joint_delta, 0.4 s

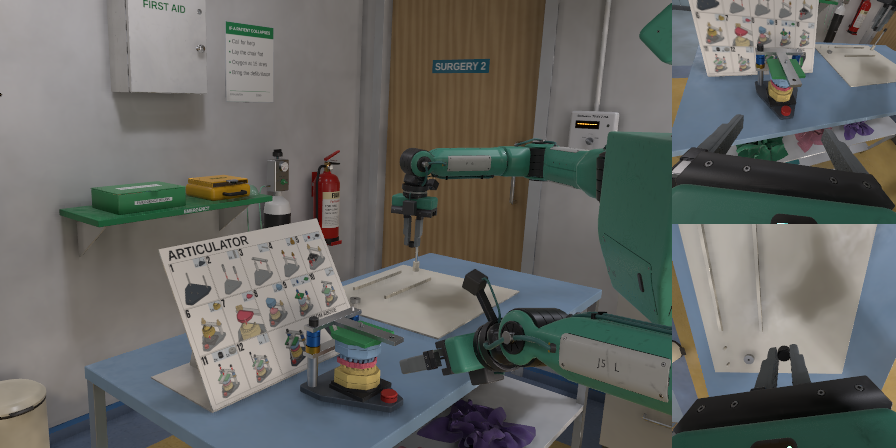R joints 84 80 -84 107 -92 90 -42, 500 -497 175, 0 -1 -100, -93 37 -1, 17. L joints 47 78 -70 136 60 -21 8, 466 192 155, 50 -71 -50, -82 -57 -1, 110. Torso joints 692. Base. Camera 538 1056 540, 10 -97 -21, -99 -11 3

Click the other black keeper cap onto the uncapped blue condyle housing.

R503394508529496514459483 L501501501501502499499500 B500500500
